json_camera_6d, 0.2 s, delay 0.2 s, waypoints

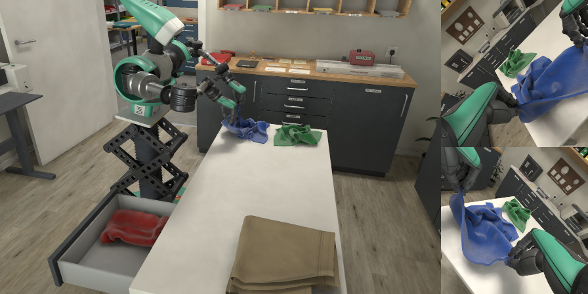R 44 -134 1600, 5 89 45, 100 -8 4, 1, tips 15 37 125, 21 53 126, 3 54 126, -13 47 122, -28 49 109. L 103 -232 1794, 5 89 45, -89 -17 42, 0, tips 15 -46 124, 23 -55 127, 5 -46 124, -12 -47 122, -28 -49 110. Base. Camera 1520, 2 -88 -47
{"right": {"position": [0.044, -0.134, 1.600], "rotation": [-0.069, -0.449, 0.891, 0.996, -0.079, 0.037], "gripper": 0.001, "thumb": [0.015, 0.037, 0.125], "index": [0.021, 0.053, 0.126], "middle": [0.003, 0.054, 0.126], "ring": [-0.013, 0.047, 0.122], "little": [-0.028, 0.049, 0.109]}, "left": {"position": [0.103, -0.232, 1.794], "rotation": [-0.448, 0.421, -0.789, -0.893, -0.166, 0.419], "gripper": 0.000, "thumb": [0.015, -0.046, 0.124], "index": [0.023, -0.055, 0.127], "middle": [0.005, -0.046, 0.124], "ring": [-0.012, -0.047, 0.122], "little": [-0.028, -0.049, 0.110]}, "base": [0.000, 0.000, 0.000]}

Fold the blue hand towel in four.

{"right": {"position": [0.055, -0.155, 1.577], "rotation": [-0.069, -0.449, 0.891, 0.996, -0.077, 0.038], "gripper": 0.000, "thumb": [0.019, 0.072, 0.108], "index": [0.019, 0.030, 0.116], "middle": [0.005, 0.043, 0.121], "ring": [-0.013, 0.048, 0.122], "little": [-0.027, 0.049, 0.109]}, "left": {"position": [0.103, -0.254, 1.771], "rotation": [-0.447, 0.415, -0.792, -0.893, -0.167, 0.417], "gripper": 0.000, "thumb": [0.019, -0.078, 0.108], "index": [0.019, -0.032, 0.117], "middle": [0.005, -0.041, 0.121], "ring": [-0.012, -0.047, 0.122], "little": [-0.028, -0.049, 0.110]}, "base": [0.000, 0.000, 0.000]}
